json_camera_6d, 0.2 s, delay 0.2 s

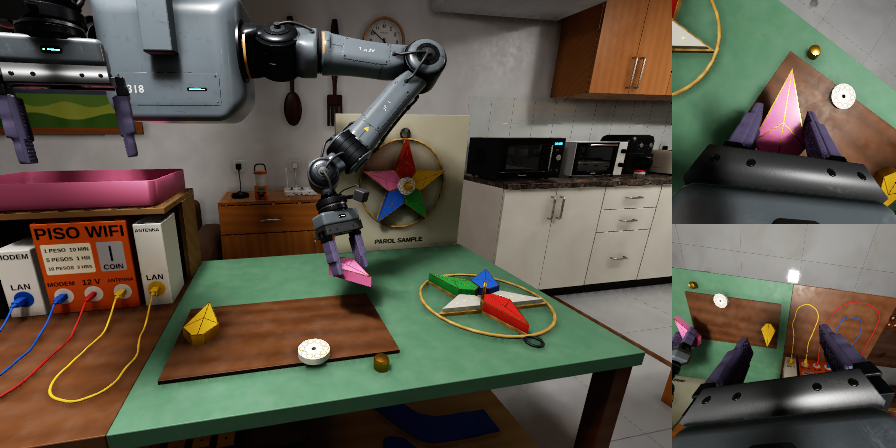R -317 -92 397, 6 97 25, -88 17 -45, 94. L 30 92 687, 28 95 -13, -81 16 -57, 57. Base. Camera 396, 0 -96 -27
{"right": {"position": [-0.317, -0.092, 0.397], "rotation": [0.475, 0.191, -0.859, -0.878, 0.172, -0.447], "gripper": 0.094}, "left": {"position": [0.030, 0.092, 0.687], "rotation": [0.519, -0.261, -0.814, -0.809, 0.158, -0.567], "gripper": 0.057}, "base": [0.000, 0.000, 0.000]}

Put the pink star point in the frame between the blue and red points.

{"right": {"position": [-0.317, -0.091, 0.397], "rotation": [0.475, 0.192, -0.859, -0.878, 0.171, -0.448], "gripper": 0.094}, "left": {"position": [0.157, 0.076, 0.699], "rotation": [0.605, -0.421, -0.675, -0.628, 0.268, -0.730], "gripper": 0.054}, "base": [0.000, 0.000, 0.000]}
